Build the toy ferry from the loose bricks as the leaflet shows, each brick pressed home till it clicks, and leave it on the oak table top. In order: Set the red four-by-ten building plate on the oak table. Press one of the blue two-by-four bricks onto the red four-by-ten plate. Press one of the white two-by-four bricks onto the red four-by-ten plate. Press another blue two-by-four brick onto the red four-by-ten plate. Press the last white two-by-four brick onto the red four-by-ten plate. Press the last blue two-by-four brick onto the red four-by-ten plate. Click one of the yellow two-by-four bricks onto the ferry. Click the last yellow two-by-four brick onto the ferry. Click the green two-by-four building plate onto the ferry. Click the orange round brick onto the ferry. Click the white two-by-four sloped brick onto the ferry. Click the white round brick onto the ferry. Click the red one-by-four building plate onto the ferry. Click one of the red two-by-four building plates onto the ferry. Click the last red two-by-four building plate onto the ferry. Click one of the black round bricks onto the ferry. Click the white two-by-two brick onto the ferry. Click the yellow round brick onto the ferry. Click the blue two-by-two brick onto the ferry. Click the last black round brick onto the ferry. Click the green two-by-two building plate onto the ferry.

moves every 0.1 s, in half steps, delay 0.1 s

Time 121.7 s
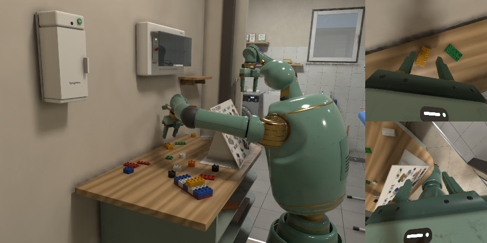C511 R595540660500600499590500543077e658518674 L483601625477591533582500557053e511556537

hold
hold
L500502498500512502496
L497506496500522502500
L497506496500524500500
L499506496500522500500
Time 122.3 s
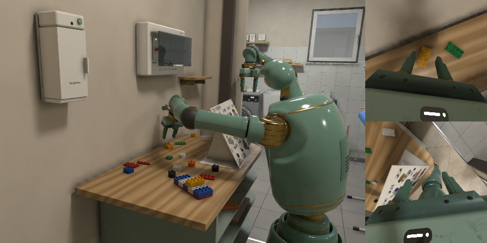C511 R595540660500600499590500543077e658518674 L483603625481591536589500546049e510557535

L500502498500514500500
hold
hold
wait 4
L502514498
L502530498500502500500
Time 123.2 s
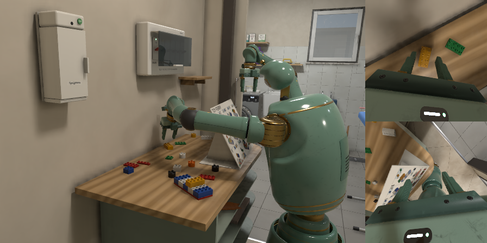C511 R595540660500600499590500543077e658518674 L483603625483591537591500541049e510558534

L502536498
L500534498
L500532498
L502530498
L502516500
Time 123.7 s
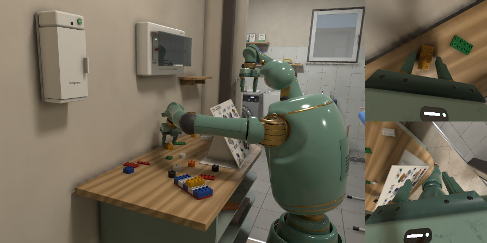C511 R595540660500600499590500543077e658518674 L483613624484591537592500540049e510563534

hold
hold
L500498498500500500460
L500500498500500500460
L500500500500500500462
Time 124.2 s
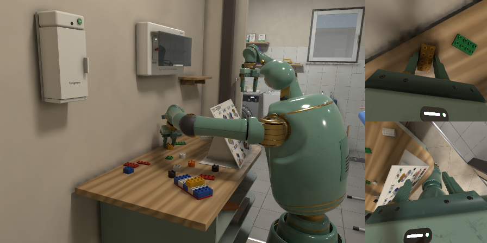C511 R595540660500600499590500543077e658518674 L483614624484591537592500540030e510564534

hold
hold
hold
L502478498
L501456496
L498444478
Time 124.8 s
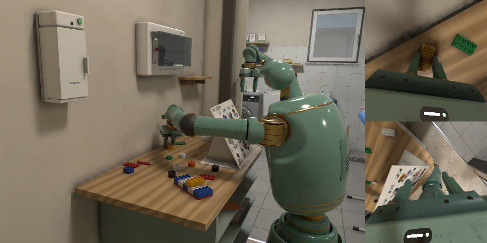C511 R595540660500600499590500543077e658518674 L483611624484591537592500540030e510561534

L494446454
L488464427
L486480405
L485490395
L484496391
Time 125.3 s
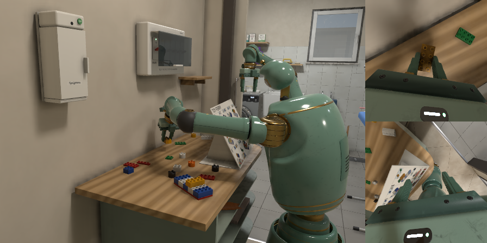C511 R595540660500600499590500543077e658518674 L480602609483591537592500540030e507557519

L484498393
L484500393
L485508399
L485518409
L491526439
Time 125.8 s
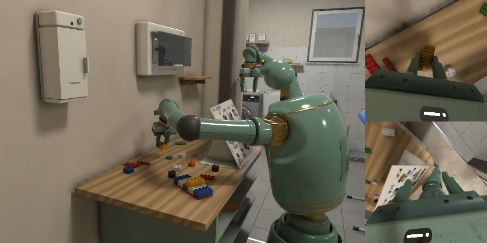C511 R595540660500600499590500543077e658518674 L475603579483591538592500540030e510559488

L496530468
L500532488
L499532496e501506496
L500528500
L502520500
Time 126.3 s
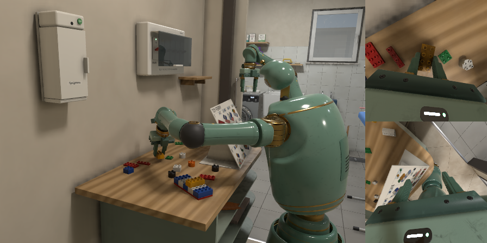C511 R595540660500600499590500543077e658518674 L474611572484591537592500540030e511562485

L502514500
L500510500
hold
L502500500500500500520
hold
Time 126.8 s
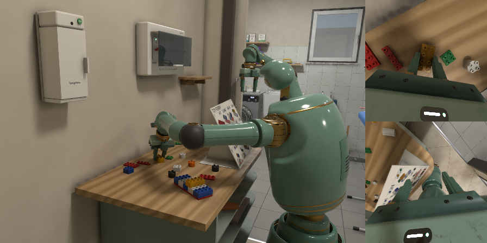C511 R595540660500600500590500543077e658518674 L474614572484591537592500540030e511563485

hold
hold
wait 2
L501482496489500496500
L503464493478496490500
L503462493477482488500
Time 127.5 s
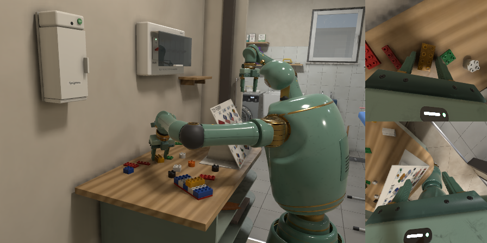C511 R595540660500600500590500543077e658518674 L474612572486594532592500540050e510560488

L501468494482466491500
L498480490486452492500
L498488490490444492500
L498494488493440493500
L496498489493440493500
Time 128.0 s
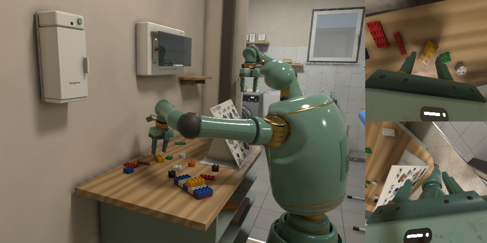C511 R595540660500600500590500543077e658518674 L474606569486598514569499573050e508555495

L496498491495440493500
L499496496496440491534
L502496502496440491500
L503496506498442490500
L504496509501442492500
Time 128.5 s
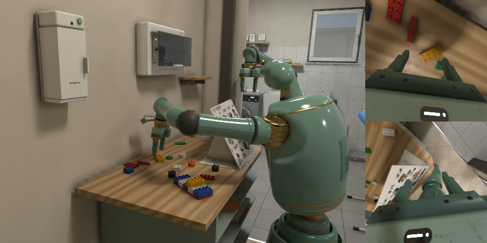C511 R595540660500600500590500543077e658518674 L474606568490599503523500597084e507554500

L505496513501442492500
L505498513500444490500
L504500509502450491500
L503500504503462493500
L502498502502476498500
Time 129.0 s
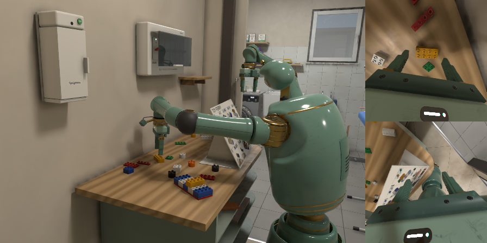C511 R595540660500600499590500543077e658518674 L474605571499600500467500594084e507556507

L502500500500490498500
L502500500500498500500
hold
hold
hold
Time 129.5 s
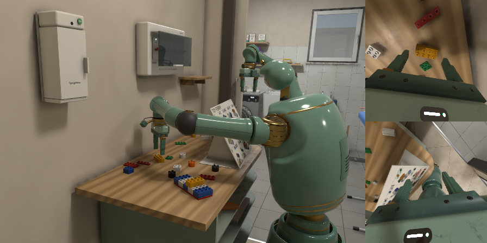C511 R595540660500600499590500543077e658518674 L475605572500600500460500592084e507556507

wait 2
L502512500
L502524502500500498500
L500530502
L500530500
L502528500
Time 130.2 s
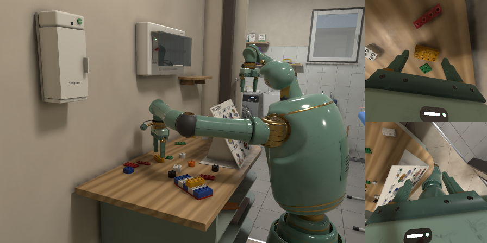C511 R595540660500600499590500543077e658518674 L475611572501600500460500592084e506559507

L502522500
L502512500
hold
hold
L500498500500502500460
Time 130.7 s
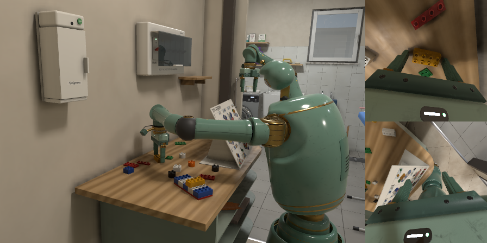C511 R595540660500600499590500543077e658518674 L475615572501600500460500592084e506561507

L500500500500500500460
L502500500500500500460
L502498498500500500460
L500498498500500500490
L500498500500500502490
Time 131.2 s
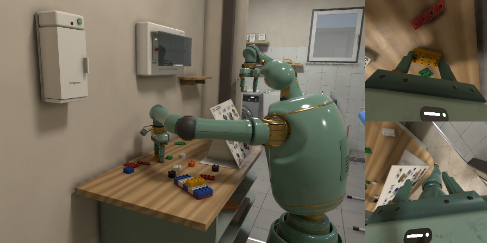C511 R595540660500600499590500543077e658518674 L475615572501600500460500592062e506561507

L502498500500500502490
L502498500500500500500
hold
L500500500
hold
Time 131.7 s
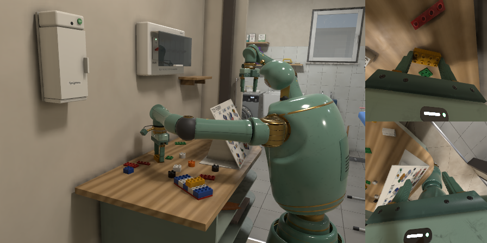C511 R595540660500600499590500543077e658518674 L475615572500600500460500592062e506561507

hold
L502478500
L502458498500502500500
L506448489500516500500
L513450473500530500500
L526458444500538500500
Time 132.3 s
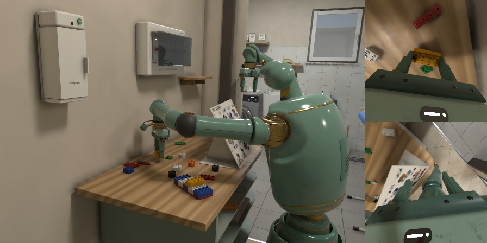C511 R595540660500600499590500543077e658518674 L476606570500600500468500595062e507556504

L538470420498542500500
L546480408498542498500
L547486404500542498500
L547488404500544498500
L547488404498546498500
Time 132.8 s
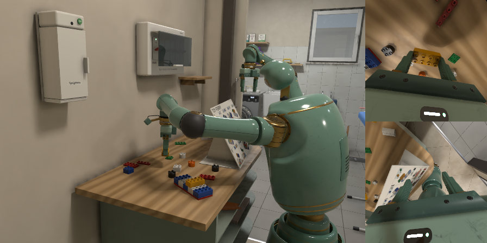C511 R595540660500600499590500543077e658518674 L486600548499600501507500600062e514554478

L547490404498546498500
L547490404498544498500
L547490402498544498500
L547490402498546498500
L547490404498544498500
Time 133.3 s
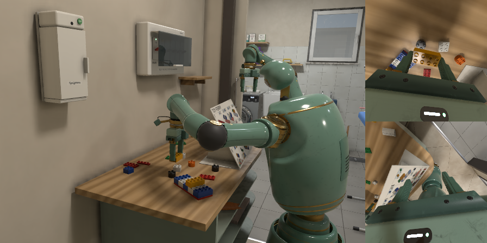C511 R595540660500600499590500543077e658518674 L499597522499600500549500587062e530559455

L548492406498542498500
L543504413498544498500
L537516424498544498500
L523522451498536498500e548526475
L510522478498524500500e525518491
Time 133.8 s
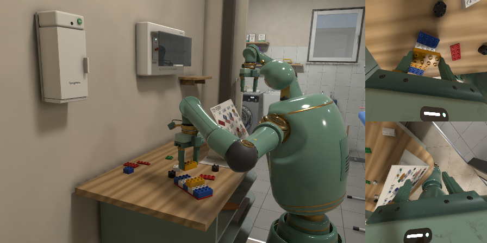C511 R595540660500600499590500543077e658518674 L510599499500600501579500561062e548569442

L503514493498512500500
L500504498500504500500
hold
hold
L502498500
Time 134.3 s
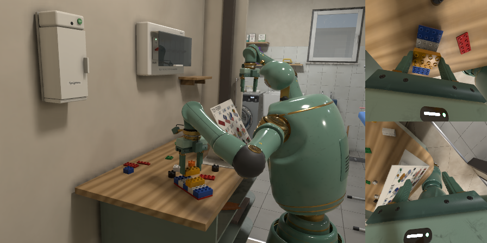C511 R595540660500600500590500543077e658518674 L510601498500600500584500554062e549570441

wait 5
L500500500
hold
hold
hold
L498512500
L496526501
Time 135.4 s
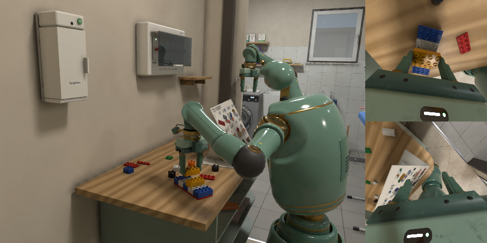C511 R595540660500600500590500543077e658518674 L510601498500600500584500554062e549570441

L500524498
L502516498
L502510498
L502508500
L502508500
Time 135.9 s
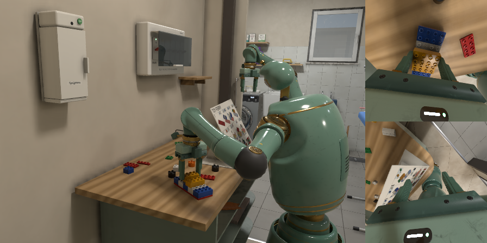C511 R595540660500600499590500543077e658518674 L510607498500600500584500554062e550571441

L502508500
L502506500
L500510500
L500514498
L500516498
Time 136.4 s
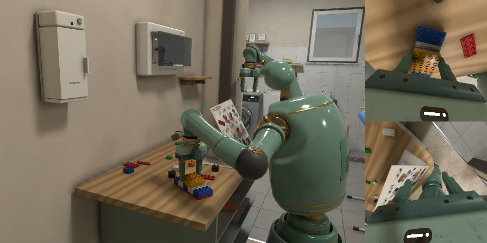C511 R596540660500600500590500544077e658518674 L510608498500600500584500554062e550571441

hold
hold
L500516498500498502500
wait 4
L500508500
L502502500
L502500498
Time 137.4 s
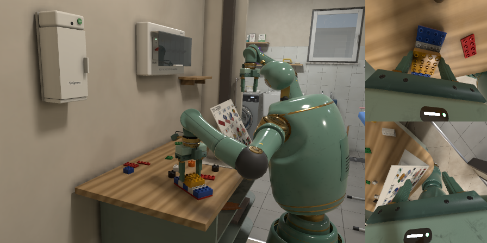C511 R596540660500600499590500543077e658519674 L510608498500600500584499554062e550571441

hold
L502502498
hold
L500504500
L500506500
L500510500
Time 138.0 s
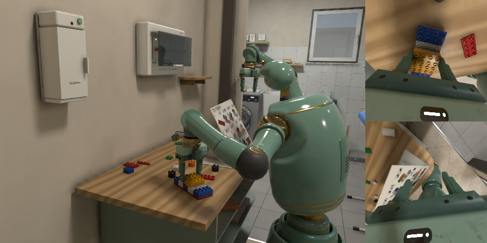C511 R596540660500600500590500543077e658518674 L510608498500600501584500554062e551571440

L500514500
hold
hold
L500516498
L500520498
L500522498e504512501
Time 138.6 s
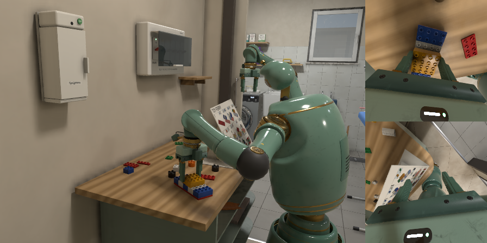C511 R596540660500600499590501543077e658518674 L510609498499600501584500554062e551571440

L500522498
hold
hold
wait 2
L500522498502500502500
hold
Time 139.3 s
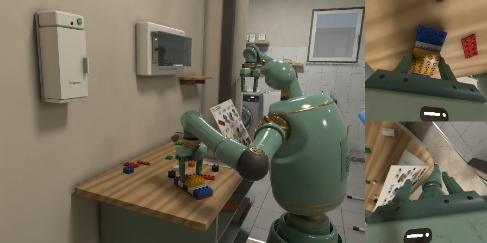C511 R596540660500600499590501543077e658518674 L510609498500600501584500554062e551572440

L500522500498500500500
L500522500493500497500
hold
hold
L502522498500500500500
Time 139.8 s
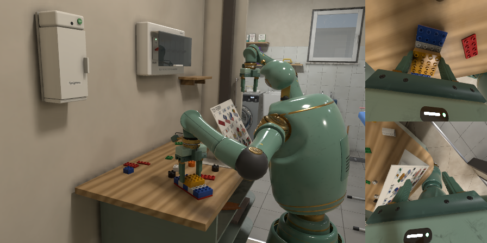C511 R596540660500600499590501544077e658518674 L510609498501600500584500554062e550571441

L502522498500500502500
hold
hold
L500510500
L502502500500500500515
L502500500
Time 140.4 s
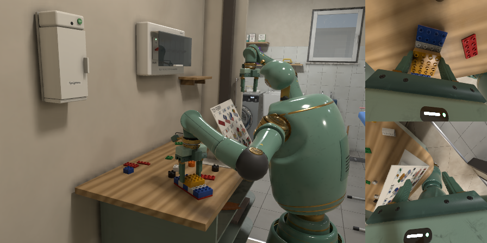C511 R595540660500600499590500543077e658518674 L510609498501600500584499554078e551571441

hold
hold
hold
hold
L500480500502500502500
L499462504507502505504
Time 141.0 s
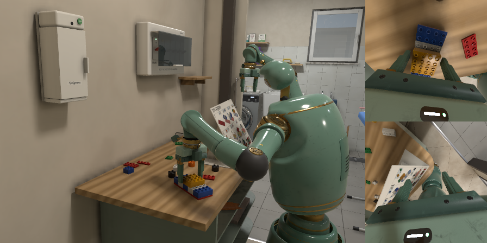C511 R595540660500600500590500543077e658518674 L510608498500600500584500554077e551571440

L498454531512506508500
L495456562514508510500
L492472587514508508500
L490488601513508506500
L492496607514508508500
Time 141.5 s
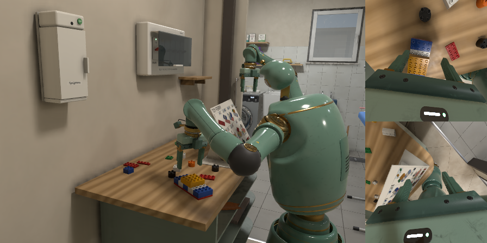C511 R596540660500600500590500543077e658518674 L509599510494599510587500550081e544568444

L492498611516508507500
L492500611516508507500
L492500611516508507500e445458555
Re500498500 L494500611518508507500e452456558
L494498609518508507500
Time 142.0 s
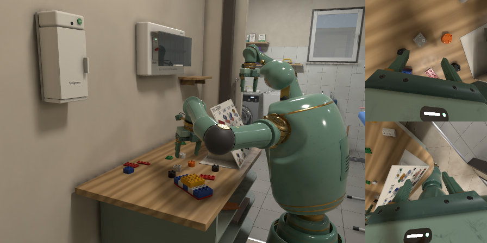C511 R595540660500600500590500543077e658518674 L507598542489596524590500543081e525554461

L492498609516510507500
L492498611518510507500
L494498611518508507500
L494498609518508507500
L494498609518508507500e471490575
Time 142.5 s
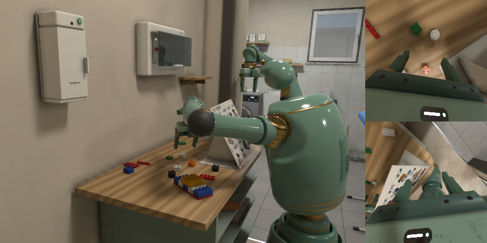C511 R595540660500600500590500543077e658518674 L505598572485591538593500536081e514548482

L492498611518510507500
L492498611517510505500
L494498609517508505500
L494498609518508507500
L494496609518508507500
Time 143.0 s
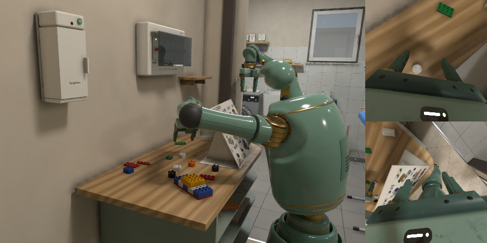C511 R595540660500600500590500543077e658518674 L503597602485584552596500528081e508549504

L492498609517508505500
L492498609517508505500
L494498609517508505500e505516582
L493500605517508505500
L494508599517508505500
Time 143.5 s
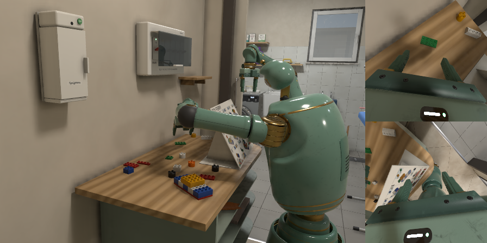C511 R595540660500600500590500543077e658518674 L501597632487575564598500520081e509553527

L494518587515506503500
L496524558513506504500
L497526529513506504500
L498516509
hold
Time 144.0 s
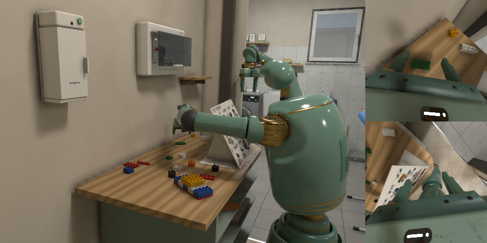C511 R595540660500600500590500543077e658518674 L500602649489567573599500514081e511561536

hold
hold
hold
hold
hold
L497516494
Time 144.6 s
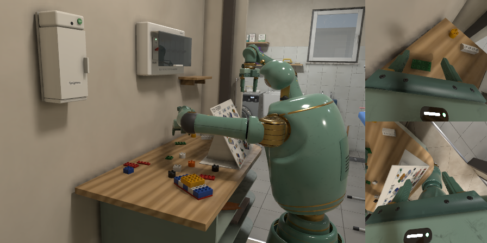C511 R595540660500600499590500543077e658518674 L500602649489567574599500514081e511562536

L494532491500498498500
L495538493
L497538496500500500500
L500536498
L502532498
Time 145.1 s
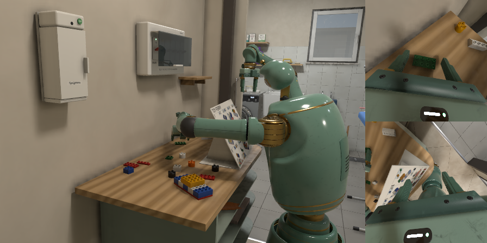C511 R595540660500600499590500543077e658518674 L499612647489567574599500515081e510567536

L502518500
hold
hold
L502498498500500500460
L502500498500500500460
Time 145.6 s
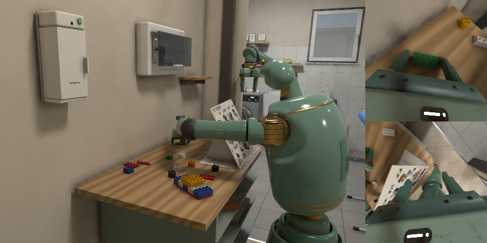C511 R595540660500600499590500543077e658518674 L499615647489567574599500515073e511569536

L500498500500500500460
L500498500500500500490
L502498500500500500490
L502500498500500500490
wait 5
L500478500
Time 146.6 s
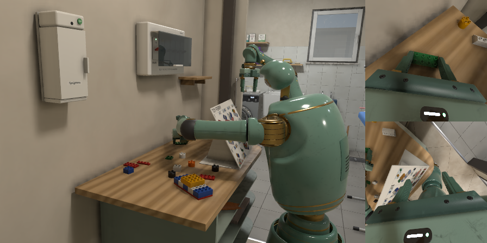C511 R595540660500600499590500543077e658518674 L499615647489567574599500515063e511569536

L499456496
L494444479
L488444456
L477460429
L469480408
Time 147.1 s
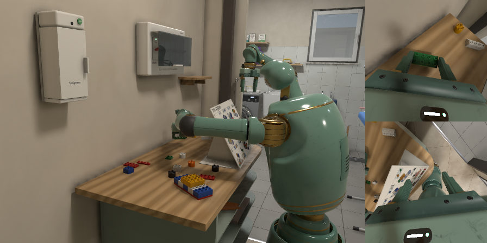C511 R595540660500600499590500543077e658518674 L497603641489567574599500515063e508562526

L466492396e488492405
L466496394
L466498394
L466498394
L466500394
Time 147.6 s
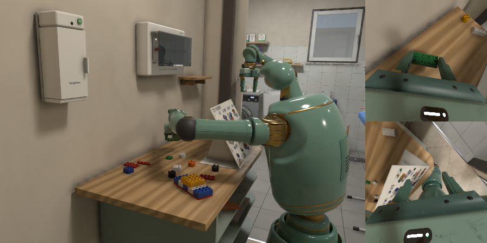C511 R595540660500600499590500543077e658518674 L487601613489567574599500515063e507562499

L466500396
L466498396
L466500394498500500500
L467508400
L471518412
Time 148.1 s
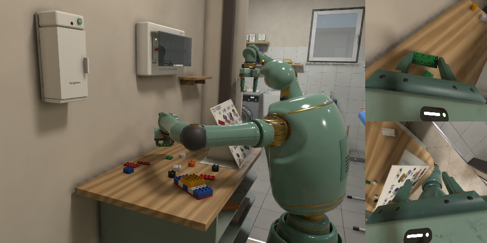C511 R595540660500600499590500543077e658518674 L478601585489567574599500515063e514564476

L480526439
L490532467
L496534489e503502495
L500532498
L502526500
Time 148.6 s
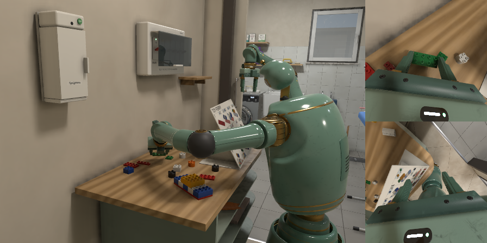C511 R595540660500600500590500543077e658518674 L474609574489567574599500515063e517566471

L502522498
L500514500
L500508500
L502504500
L502500498500500500519
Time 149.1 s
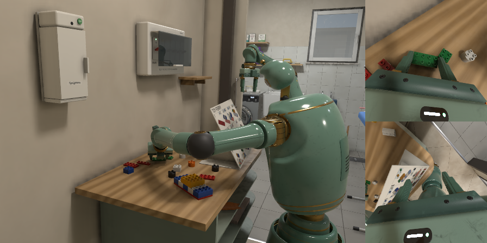C511 R595540660500600499590500543077e658518674 L474614573489567573599500515063e517567472

hold
L500498500
hold
hold
hold
L502480500
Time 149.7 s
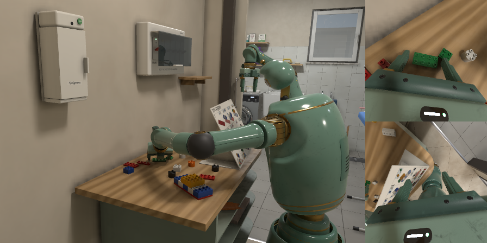C511 R595540660500600499590500543077e658518674 L474614573489567573599500515082e517567472

L502462500498500500500
L500466500483500497500
L500480500468500494500
L500492500454500492500
L502496498446500492500
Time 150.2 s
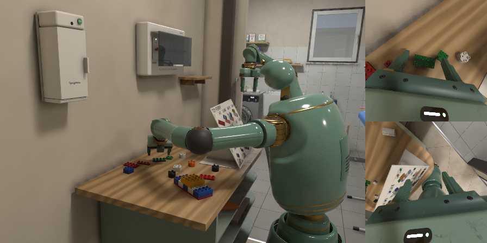C511 R595540660500600500590500543077e658518674 L474608573491578562599499515082e513561478

L501496496444500492500
L503496493444500492500
L503496495446500494500
L501494496450500495500
L501494496462500495500
